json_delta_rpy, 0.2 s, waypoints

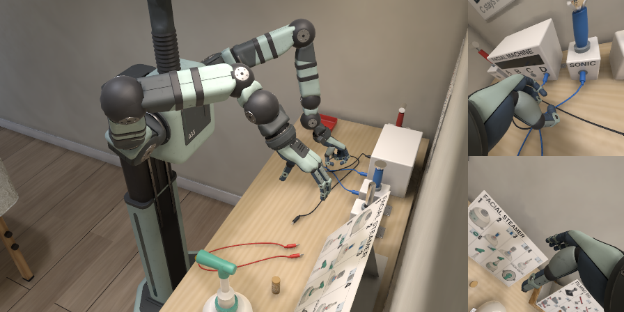R 529 -188 451, 0 0 -100, 100 0 0, 81, tips 13 -10 103, 18 89 104, 3 90 105, -11 90 102. L 475 343 92, 18 -32 -93, -74 -67 9, 13, tips 14 -22 91, 14 -57 92, 5 -37 62, -8 -34 56. Base. Camera 745 -863 1073, -39 69 -61, 88 47 -4

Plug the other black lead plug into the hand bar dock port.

{"right": {"position": {"x": 0.2, "y": 0.3, "z": 0.0}}, "left": {"position": {"x": -13.8, "y": -47.9, "z": -1.8}, "rotation": {"roll": 1.2, "pitch": -0.8, "yaw": -12.5}, "thumb": {"thumb_x": -0.1, "thumb_y": 0.1, "thumb_z": 0.0}, "index": {"index_x": -0.6, "index_y": -0.6, "index_z": -0.1}, "middle": {"middle_x": 0.0, "middle_y": -0.3, "middle_z": -0.4}, "ring": {"ring_x": 0.0, "ring_y": -0.4, "ring_z": -0.4}}, "base": {"forward": 0.1, "left": 0.0, "turn_left": 0.0}}
